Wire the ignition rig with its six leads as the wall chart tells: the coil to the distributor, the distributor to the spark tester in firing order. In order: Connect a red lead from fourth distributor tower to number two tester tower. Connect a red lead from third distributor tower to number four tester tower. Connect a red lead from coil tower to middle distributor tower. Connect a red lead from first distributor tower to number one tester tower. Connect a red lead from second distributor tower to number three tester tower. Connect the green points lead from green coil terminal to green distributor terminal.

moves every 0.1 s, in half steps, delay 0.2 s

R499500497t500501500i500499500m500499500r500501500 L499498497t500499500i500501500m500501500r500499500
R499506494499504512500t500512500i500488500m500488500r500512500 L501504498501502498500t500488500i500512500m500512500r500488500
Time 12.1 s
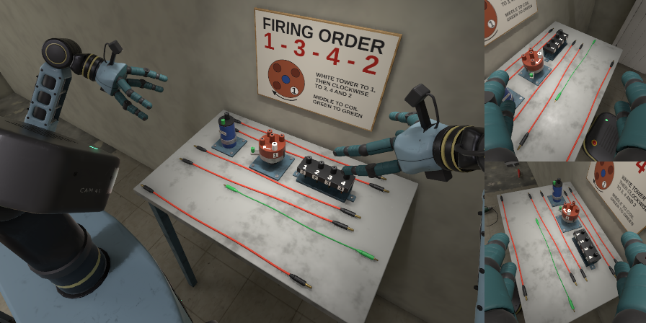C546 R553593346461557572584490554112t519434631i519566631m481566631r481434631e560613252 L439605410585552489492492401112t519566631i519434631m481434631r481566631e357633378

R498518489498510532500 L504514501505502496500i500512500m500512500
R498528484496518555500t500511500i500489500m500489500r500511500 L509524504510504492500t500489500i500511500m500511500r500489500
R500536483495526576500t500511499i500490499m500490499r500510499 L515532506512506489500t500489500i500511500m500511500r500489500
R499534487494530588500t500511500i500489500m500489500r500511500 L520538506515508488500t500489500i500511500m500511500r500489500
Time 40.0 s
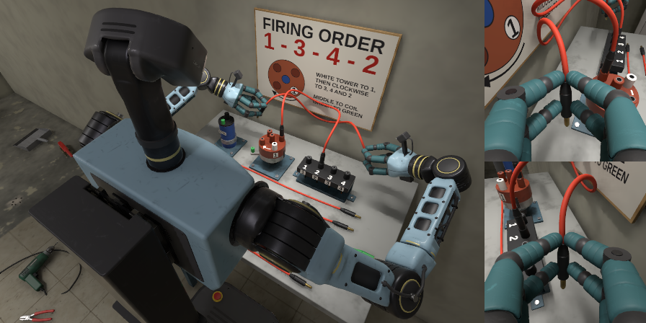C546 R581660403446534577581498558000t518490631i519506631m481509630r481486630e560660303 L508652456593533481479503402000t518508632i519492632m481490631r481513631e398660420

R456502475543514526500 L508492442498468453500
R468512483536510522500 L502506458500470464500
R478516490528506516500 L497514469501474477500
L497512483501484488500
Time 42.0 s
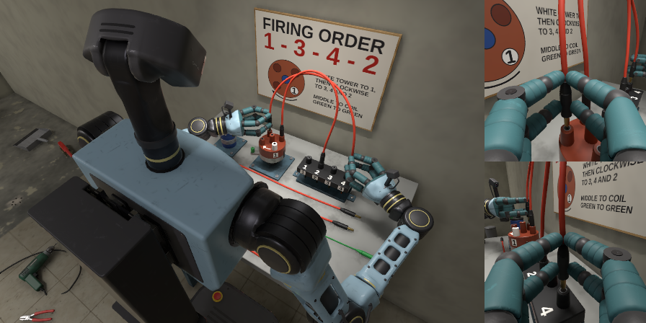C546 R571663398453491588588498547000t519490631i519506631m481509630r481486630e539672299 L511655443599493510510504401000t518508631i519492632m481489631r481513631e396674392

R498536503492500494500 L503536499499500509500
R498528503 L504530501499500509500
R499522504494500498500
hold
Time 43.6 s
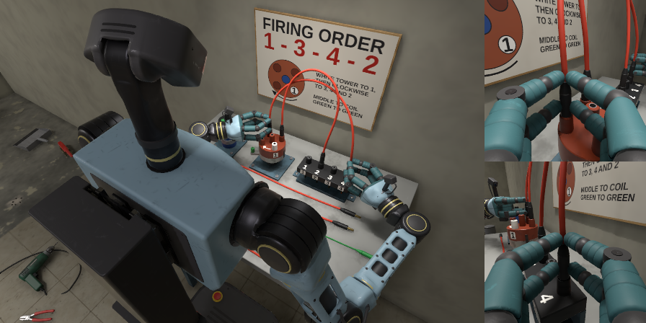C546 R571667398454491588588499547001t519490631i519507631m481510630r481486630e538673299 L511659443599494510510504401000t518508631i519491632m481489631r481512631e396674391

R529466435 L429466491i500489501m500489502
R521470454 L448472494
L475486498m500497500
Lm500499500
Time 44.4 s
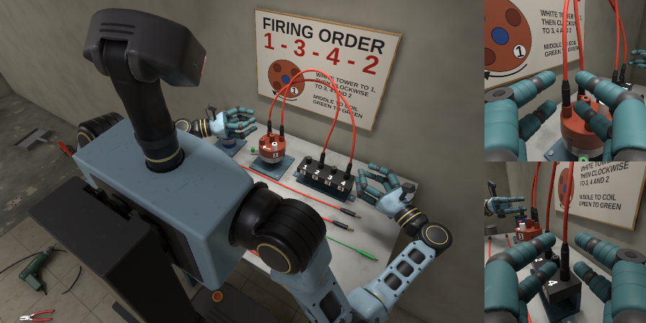C546 R576662387453491588588499547018t518483631i519518631m481517631r481483631e540671294 L499654441599494510510504401019t518518631i519482631m481482631r481517631e387671387

B496501500
B486505500
B473511500
B460516500
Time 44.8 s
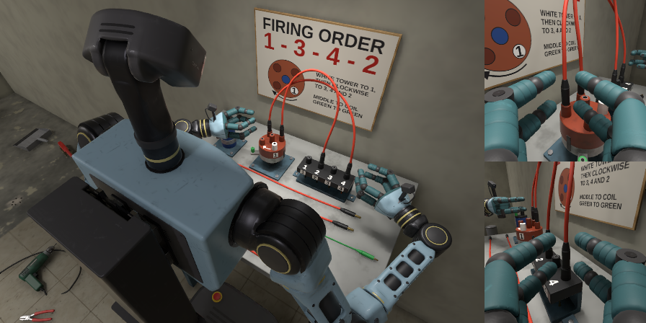C546 R576662386453491588588499547018t518483631i519518631m481517631r481483631e539671293 L498654441599494510510504401020t518518631i519482631m481482631r481517631e386671387

B451519500
B447520500
B449519500
B455517500
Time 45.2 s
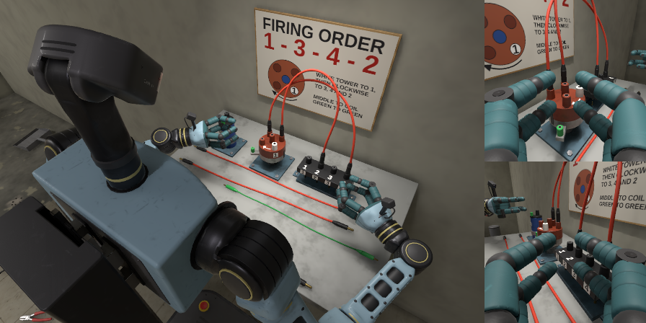C546 R555662373453491588588499547018t518483631i519518631m481517631r481483631e519671280 L478654427599493510510504401020t518518631i519482631m481482631r481517631e366671373

B465514500
R503502502 B479508500
hold
hold
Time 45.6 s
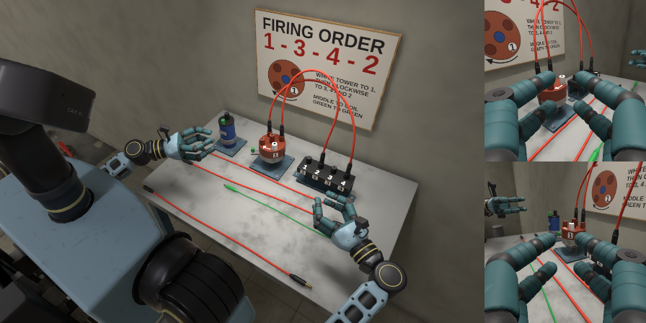C546 R541661363453491588588498547018t518483631i519518631m481517631r481483631e506671270 L464653417599493510510504401020t518518631i519482631m481482631r481517631e353671364

R509506504490500493500t500499500i500501500m500501500r500499500 L499516512501502513500t500501500i500499500m500499500r500501500 B500500500
R503502499478498483500 L480526515502504526500
R498500496466496472500 L462534520503506538500
R501502498458494466500 L458540527505508549500
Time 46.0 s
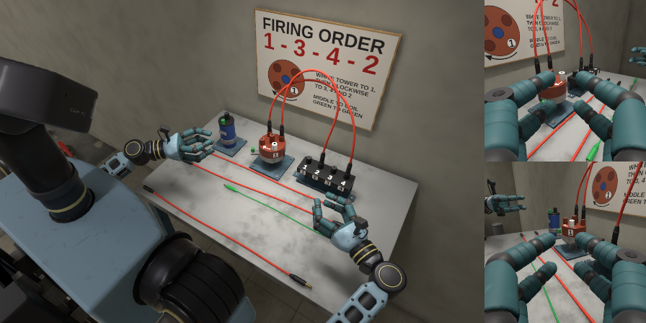C546 R543663364453498588588498547020t518482631i519518631m481518631r481482631e508670269 L464657420600500509509505401021t518519631i519482631m481482631r481518631e350669366

R509506504454494461500 L463544533506510555500
R514508507453494459500 L466544533510512557500
R515508506454492457500 L465538530510512557500
R515508506455492455500 L467534528512512557500
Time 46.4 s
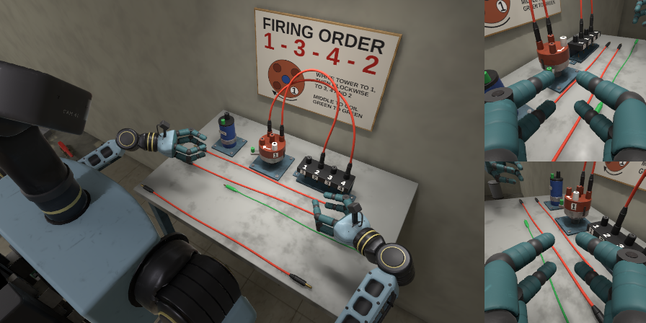C546 R544664364453533582585492552020t518482631i519518631m481518631r481482631e518662265 L457665425595531503500511401021t518519631i519481631m481482631r481518631e343659380

R517508507458492455500 L468530526515512556500
R519512508459492453500 L469530525518512556500
R522516507459490453500 L470528523519512554500
R522520507460490451500 L472528520520512552500
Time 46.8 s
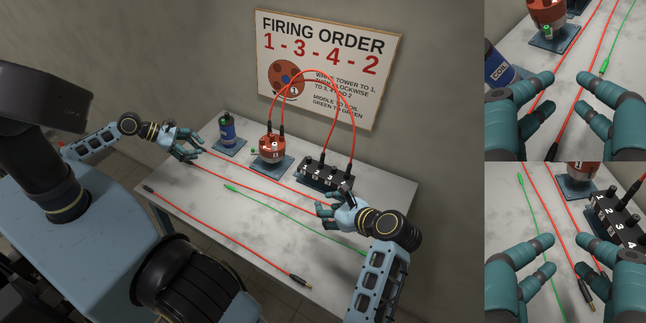C546 R547667366463565566578484560020t518482631i519518631m481518631r481482631e530652266 L451672429579562501487517402021t518519631i519481631m481481631r481518631e342650392

R522524507464490449500 L473528518522514553500
R522530507467490449500 L473530515523514552500
R522538507468488447500 L474530514526512551500
R520544506470488448500 L474532509527512550500
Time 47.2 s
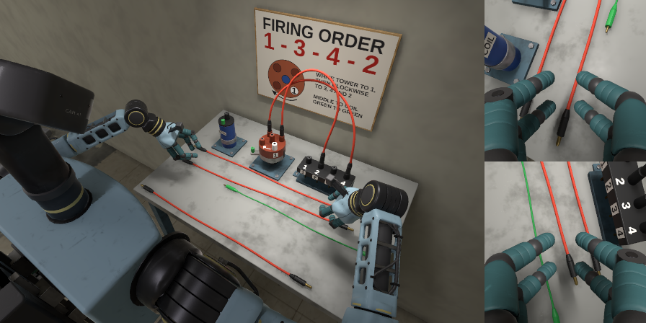C546 R552672367480585549569477568020t518482631i519518631m481518631r481482631e536646270 L447677433558581504475523406021t518519631i519481631m481481631r481518631e345647399

R515550506474488449500 L476532508529510546500
R512552503478488454500 L479530505526510540500
R509548501482490462500 L483524503522508532500
R506540499487492472500 L487518501518506524500
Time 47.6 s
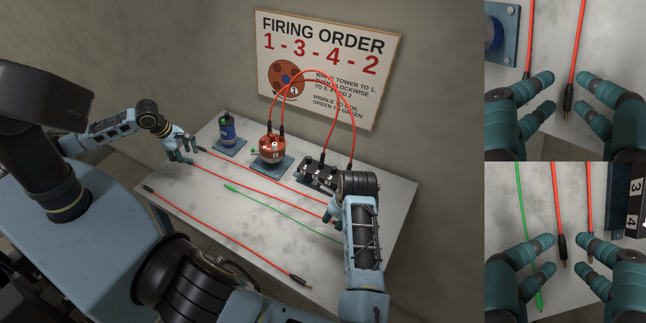C546 R556682368509595530553470579020t518482631i519518631m481518631r481482631e538645277 L441684436530594518459529414021t518519631i519481631m481481631r481518631e352646404

R501524498494494484500 L491510499
R498510499
L498502499501500503500
L498500499
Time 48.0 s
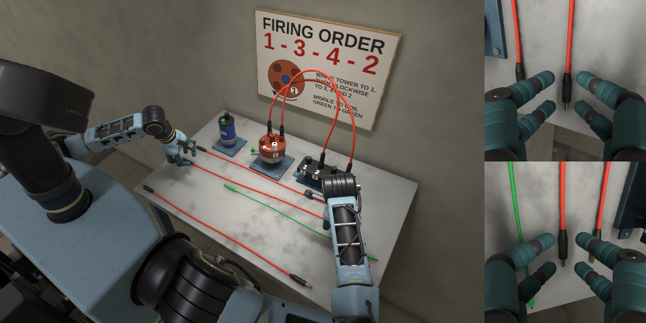C546 R558687368520595525546468583020t518482631i519518631m481518631r481482631e538646278 L439687436520595524453531417021t518519631i519481631m481481631r481518631e354646405

L498500499500500500500
R500500500499500502500 L500500500497500501500
R502506504490500508500 L502506504488500507500
R506512509480500518500 L505512511478502514500
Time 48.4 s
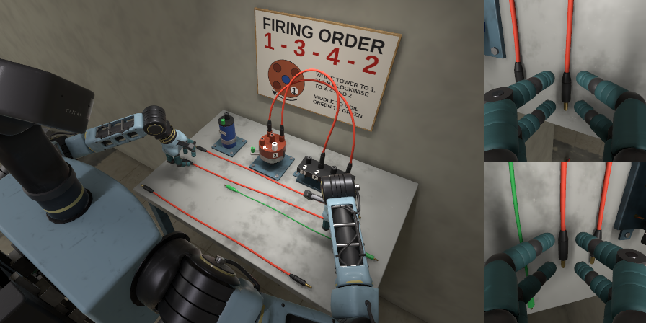C546 R558687368520595525546468583020t518482631i519518631m481518631r481482631e538646279 L439687436519595524453530417021t518519631i519481631m481481631r481518631e355647405

R508520513473502525500 L507520514472502520500
R507524514471500529500 L508524513469502520500
R503524509474500524500 L506526506473502518500
R498524503480500518500 L502526501480500515500
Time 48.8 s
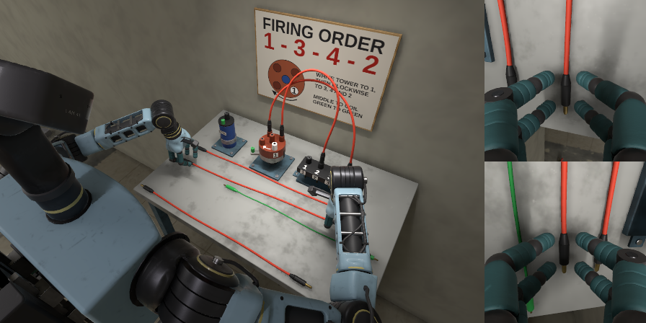C546 R559691370507599511550487586020t518482631i519518631m481518631r481482631e538647290 L440691438509599508450512414021t518519631i519481631m481481631r481518631e364648408

R497520498488500511500 L498522499489500509500
R497514498 L497516498
R499508497 L498508499
hold
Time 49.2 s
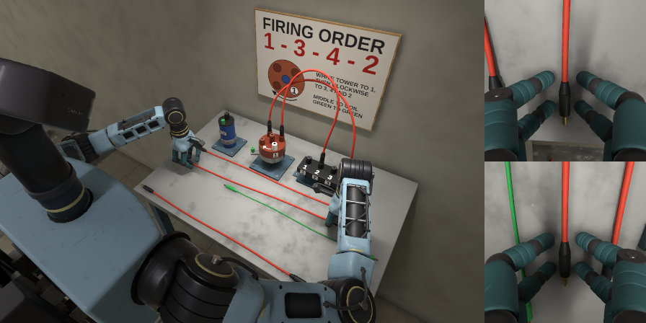C546 R559695370498600502550500587020t518482631i519518631m481518631r481482631e537647296 L441695438502600499449500414021t518519631i519481631m481481631r481518631e369649409

Rr500499500
hold
Lm500500501r500501501
Rt500504501i500494500m500496501r500504501 Lt500495500i500505500m500504501r500496501
R498504499 L498504499
R498506499t500505500m500496500r500504500 L498508499t500495500m500505500r500495500
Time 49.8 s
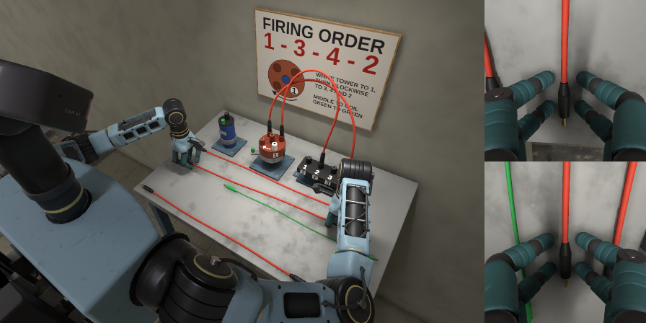C546 R559695370498600501550500587020t518482631i519518631m481518631r481482631e537647297 L440695438502600499449500414021t518519631i519481631m481482631r481518631e370649409

R500508500500500500500t500506500i500494500m500494500r500506500 Lt500495500i500505500m500506500r500494500
Rt500506500i500494500m500494500r500506500 Lt500495500i500505500m500506500r500494500
Rt500506500i500494500 Lt500495500i500505500m500506500
Rt500506500i500494500r500503500 Lt500495500i500505500r500493499
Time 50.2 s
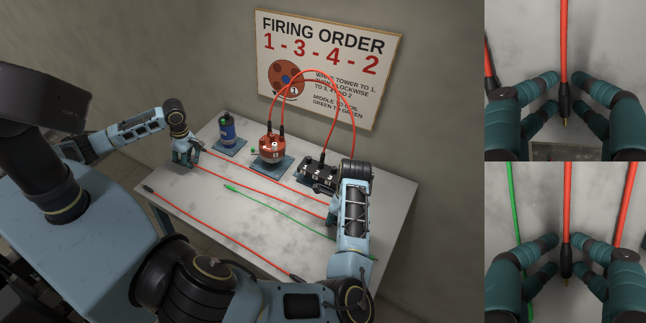C546 R559695370498600501550500587009t518487631i519512631m481515631r481484631e537647297 L440695438502600499449500414010t518513631i519486631m481485631r481516631e370649409

Rt500505498i500493497m500493497r500507497 Lt500495500i500505500m500501499r500498499
Rt500512494i500483491m500482492r500518492 Lt500494500i500506500
Rt500518490i500474485m500474487r500527487 Lt500498499i500507499
Rt500520489i500472483m500472485r500528485 Lt500496498i500504498m500502499
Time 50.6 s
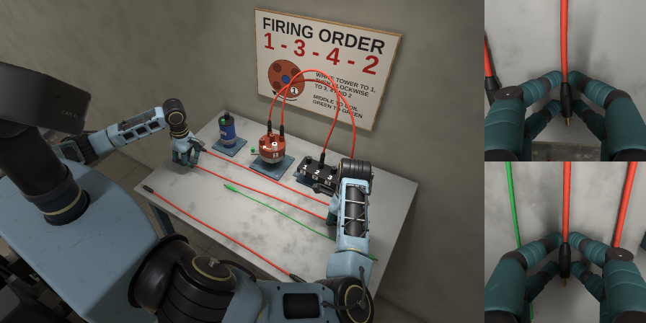C546 R559695370498600501550500587003t518491632i519510632m481512631r481486631e537647297 L440695438502600499449500414002t518508632i519490632m481488632r481516632e370649409

Rt500520490i500472484 Lt500490495i500513493m500512495r500488495
Rr500527486 Lt500483492i500522488m500521490r500479491
Lt500479490i500528484m500526486r500473487
Lt500479489
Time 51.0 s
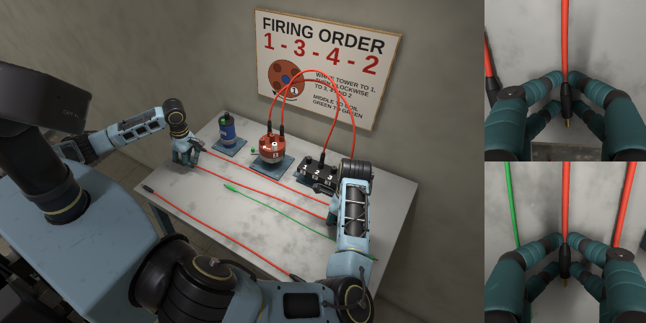C546 R559695370498600501550500587002t518491632i519509632m481511631r481488631e537647297 L440695438502600499449500414002t518509632i519491632m481489631r481515631e370649409

Li500527484
R498506499 L500506500
R498498499 L500498500
R498488496502502501500 L498488496499500497500
R488466482506508509500 L492466490495496489500
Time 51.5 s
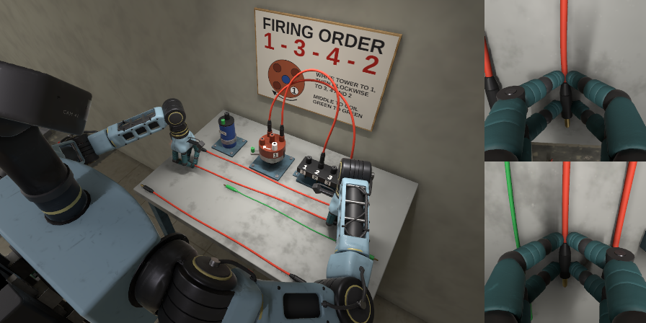C546 R559695370498600501550500587002t518491632i519509632m481511631r481488631e537647297 L440695438502600499449500414000t518508632i519491632m481490631r481513631e369649409

R473444465514516519500 L484444477488492478500
R455428448523528530500 L476428467482486466500
R442420444529536539500 L473420462479480457500
R435418454537542545500 L477418463475472447500
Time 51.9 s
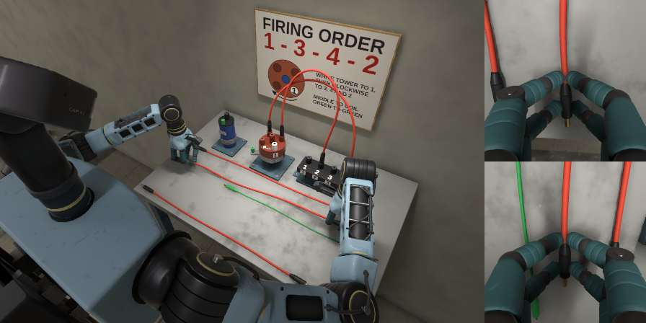C546 R557690368493600505554499584002t518491632i519509632m481511631r481488631e538647292 L440690437508600496451500413000t518508632i519491632m481490631r481513631e365648409

R430420475544546546500 L485420468474466442500
R429424505548546547500 L498424477478460437500
R430428535550546544500 L513428487480460436500
R437430564544544532500 L531438511485470439500
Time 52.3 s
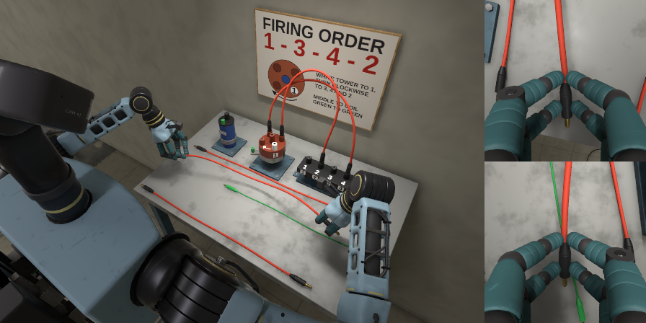C546 R545676361474591531573498568002t518491632i519509632m481511631r481488631e536647274 L437676430540591487466501406000t518508632i519491632m481490631r481513631e350646403

R443432587536544522500 L546448536491482446500
R448434602532540517500 L556452557494488448500
R449436608536536515500 L559452566496490449500
R449440608543530515500 L558448568498490450500
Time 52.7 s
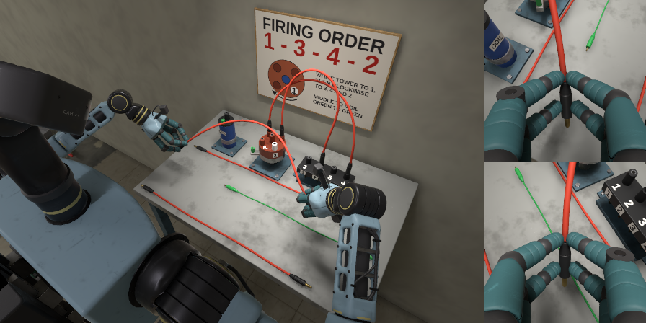C546 R534663371470573561589499545001t518491632i519509632m481511631r481488631e530654271 L442664431572569490485501401000t518508632i519491632m481490631r481513631e343648395

R450444609549526514500 L559448566500490450500
R453452613554522513500 L561448568502488451500
R455460617557520512500 L562452569502488451500
R460474620560516511500 L562458569502486451500
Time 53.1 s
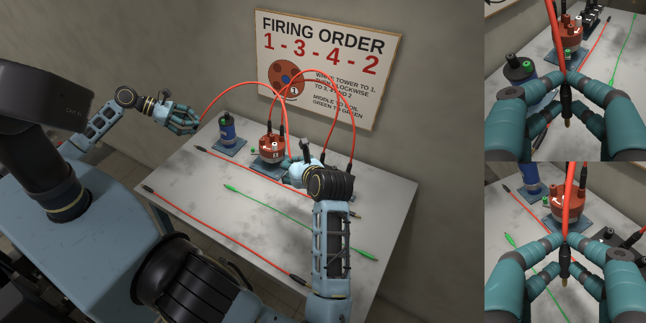C546 R524651394479551584597499524001t518491632i519509631m481511631r481488631e523663284 L454653445591540493491502400000t518508632i519491632m481490631r481513631e356657396

R463484620559514509500 L561466563502486451500
R469500614554512505500 L558478554504484455500
R475510604548510504500 L554490541505484460500
R482516584537508503500 L545502526504484469500
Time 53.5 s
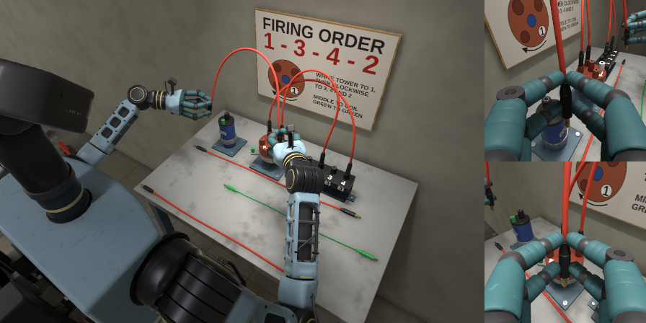C546 R519646414485522596599500516001t518491632i519508631m481511631r481487631e514669294 L464646456599515499498504400000t518508632i519491632m481490631r481513631e368661397

R490518561525508502500 L534510514503486478500
R494512534 L521508505502490487500
R497504512507502500500
R499500502
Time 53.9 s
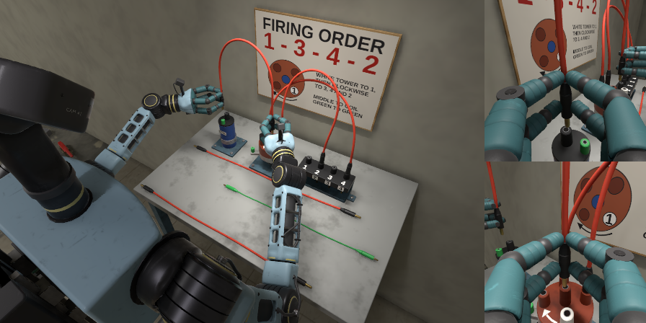C546 R515649431489497599599499511001t518491632i519508631m481511631r481487631e507671304 L473645463599493508509506401000t518508632i519491632m481490631r481513631e380666393

L499500497
hold
hold
R499500497 L499500497
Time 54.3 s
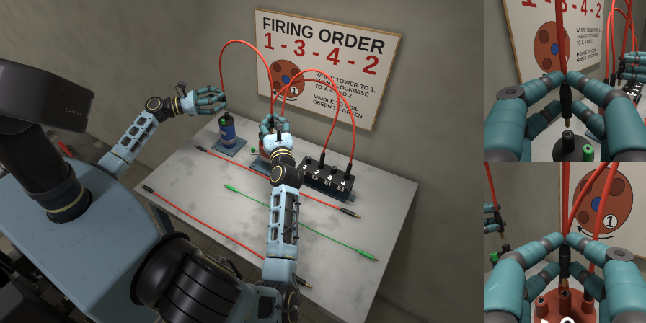C546 R515649433490495599599498510001t518491632i519508631m481511631r481487631e508670304 L474646463599492510510506401000t518508632i519491632m481490631r481513631e381666393

R501506496 L502506497
R502512497 L504514498
R502518497 L504520498
R501520498 L501522498
R499526497 L501528498
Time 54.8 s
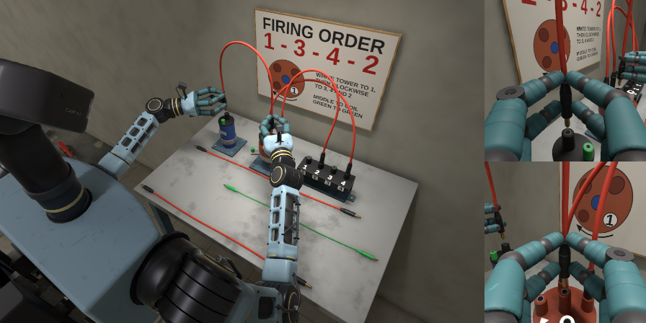C546 R515650432490495599599498510001t518491632i519508631m481511631r481487631e508670304 L474647463599492510510506401000t518508632i519491632m481490631r481513631e382667393

R497532498497500501500 L501532498501500503500
R498534499493500500500 L502534497500500507500
R499538504489500498500 L506536499499500509500
R499530504491500499500 L504530501499500509500
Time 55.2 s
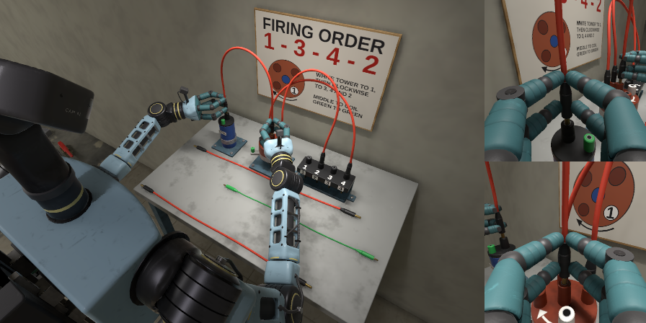C546 R515655432490496599600499510001t518491632i519508631m481511631r481488631e509670303 L474652463599492510510506401000t518508632i519491632m481490631r481513631e382667392

Lm500526486
hold
hold
R502506501500500500500 L502506501498502499500
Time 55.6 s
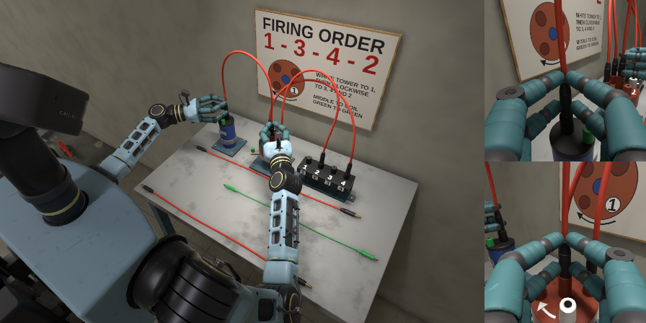C546 R515657432490498600600498510001t518491632i519508631m481511631r481488631e509670304 L475654463599495510511507401000t519508632i519491632m481489631r481513631e383667392

R501494498504500501500 L499494502499502494500
R502492497 L499492502499500494500
hold
hold
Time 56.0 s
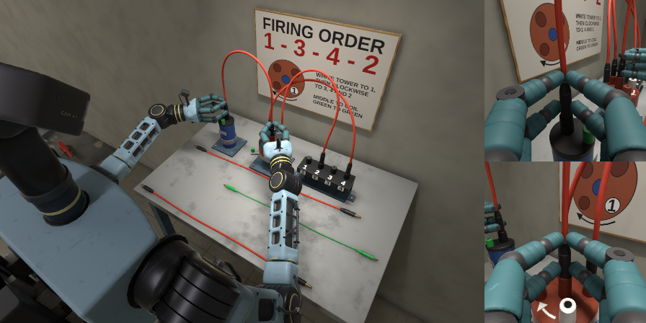C546 R515657432490496599600498509001t518491632i519508631m481511631r481488631e509670303 L475654463599493509510506401000t518508632i519491632m481490631r481513631e383667392

L499494497501500498500
R499494497503500499500
hold
hold
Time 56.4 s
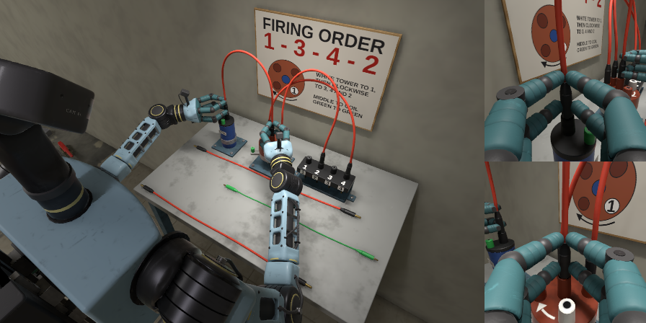C546 R515656432490496599600499510001t518491632i519508631m481510631r481488631e509670302 L474654463599492510510506401000t518508632i519491632m481490631r481513631e382668391

hold
hold
R498496496500500500500t500519490i500474485m500474486 L499498494t500481490m500525486
R497498493t500513493i500481490m500481490r500520490 L497500493502500501500t500487493i500519489m500518491r500481491
R500498483496498499500t500501498i500497497m500495497r500506497 L487498491500500507500t500500497i500504496m500504497r500494497
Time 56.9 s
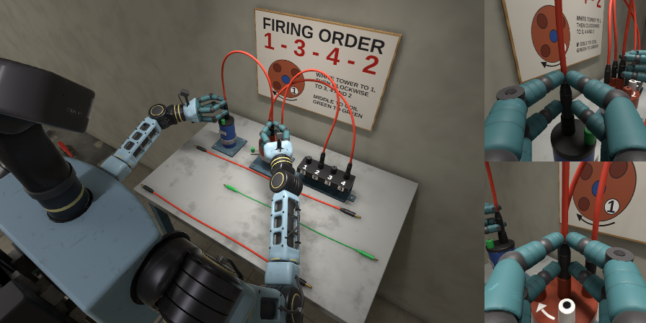C546 R515656432490496599600498510001t518491632i519508631m481510631r481488631e509670302 L474654463599492510510506401000t518508632i519491632m481490631r481514631e382668391

R503498463487496498500t500492499i500508499m500506499r500496499 L470498484498502513500t500509499i500493499m500494500r500503500
R505502424472488495500t500491500i500510500m500507500r500495500 L438506463497508529500t500510500i500491500m500493500r500504500
R506506388457482493500 L414516442497514544500m500492501r500506501
R508512370449476490500t500497501i500505501 L406526429497518551500i500495501r500504501
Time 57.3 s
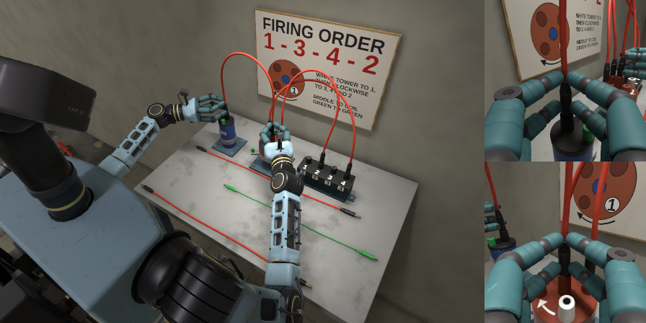C546 R516656429488501599599499512006t518488631i519510630m481512630r481488630e510671298 L471654462600498509509506401006t518512630i519489630m481488630r481513630e376667391

R509518366447472489500 L406534425497522554500t500501500m500498500
R508522367446470487500r500499500 L412538423499524555500
R506524369447468486500 L415540423501524556500
R504526370447468481500 L417540422504526555500
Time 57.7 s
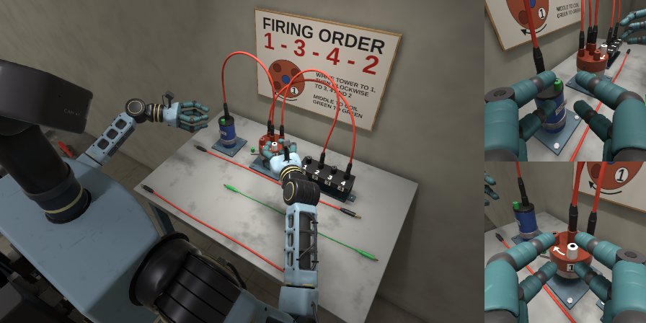C546 R517659409478527594597498524019t518482632i519518631m481518631r481483631e518667285 L456658451597524501499506400019t518518631i519483631m481482631r481518631e360663390

R502528371449466480500 L420540422505526557500
R504530372450466478500 L423542424506526555500
R505530375451466476500 L427542426509526554500
R506532376453468473500 L429542430512526554500
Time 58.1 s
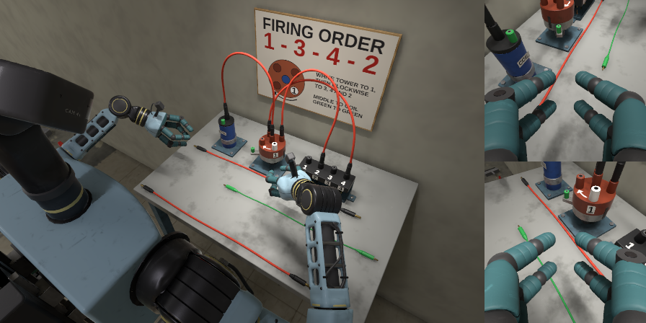C546 R517665383466560572590498544019t518482632i519518631m481518631r481482631e530652269 L440667436580559488481505402019t518518631i519482631m481482631r481518631e342652390

R505534378454468471500 L431542431514526555500
R506536381455468470500 L434540434515524553500
R506540384456468468500 L439540437517524553500
R507542389459468465500 L444540440519524551500
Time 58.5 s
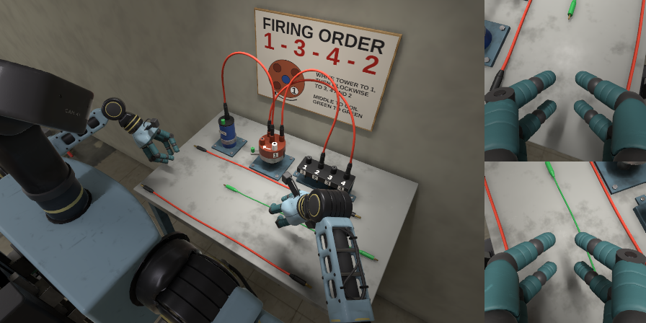C546 R518671360467583546579498561019t518482632i519518631m481518631r481482631e535640259 L427675423554582483466504406019t518518631i519482631m481482631r481518631e334643390

R510544396460468463500 L446538444521524551500
R512544407463470463500 L453534451521520548500
R515544421466474465500 L462528460520518542500
R513538441474482470500 L471520471518514534500
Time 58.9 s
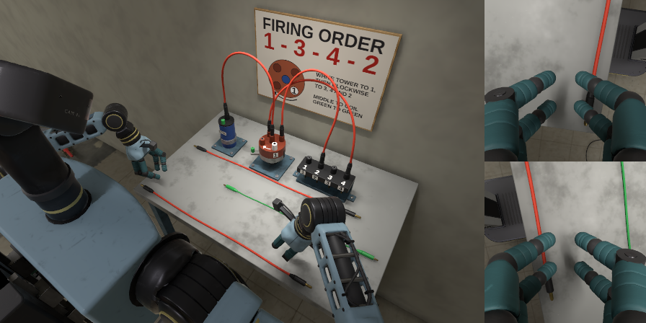C546 R520679341481596519566499575019t518482632i519518631m481518631r481482631e537628254 L416683413524596489452502412019t518518631i519482631m481482631r481518631e332635393

R511530462481488478500 L480514479515512525500
R507518478490492486500 L489508488
R502508489494496494500 L494504494503502507500
L497500498
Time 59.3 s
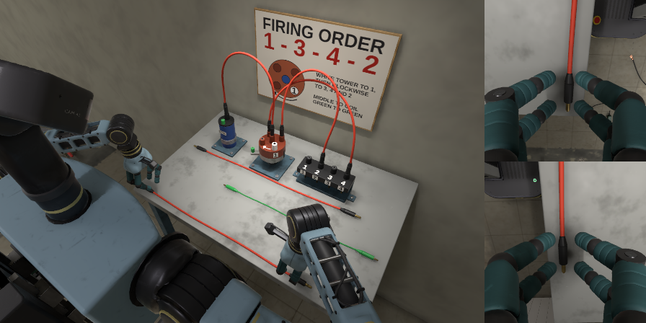C546 R523685332495600504558500582019t518482632i519518631m481518631r481482631e538626254 L411686408505600498445501417019t518518631i519482631m481482631r481518631e334635395

hold
hold
R499506497t500499500i500501500r500499500 L498506499t500501500i500499500m500499500
R499514497 L497514498498502499500
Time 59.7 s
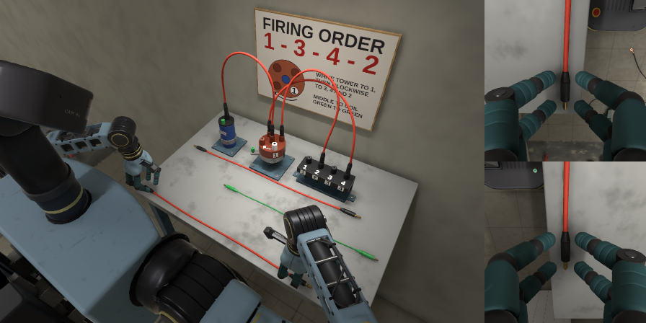C546 R523686331498600501556500583019t518482632i519518631m481518631r481482631e538627255 L411687408502600499444500417019t518518631i519482631m481482631r481518631e334636396

R499522497 L497522498
R498528499500502500500 L497526498
R498530499 L498530499
R498530499 L498530499
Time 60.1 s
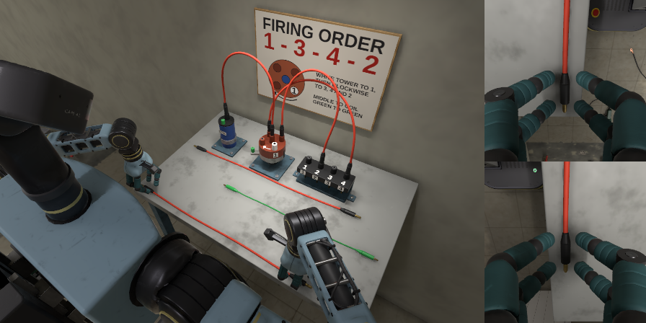C546 R523689330498600501556500583021t518482632i519518631m481518631r481481631e537629255 L410690408502600498443500418021t518519631i519482631m481481631r481518631e334636395

R498526499 L501524498
R499518497 L499518497
R501510498
Rt500500499m500501500
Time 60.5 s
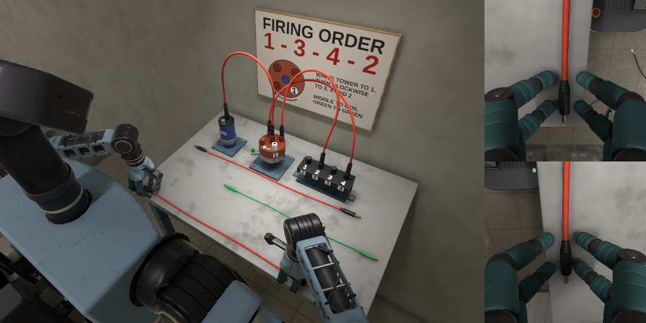C546 R523695331498600501557500582021t518482632i519519631m481518631r481481631e536632255 L411695408502600498443500418021t518519631i519482631m481481631r481518631e334638394

R500504500 Lm500501500r500501500
hold
Lr500502500
Rt500504500i500494500m500496500r500505500 Lt500495500i500506499m500505500r500496500
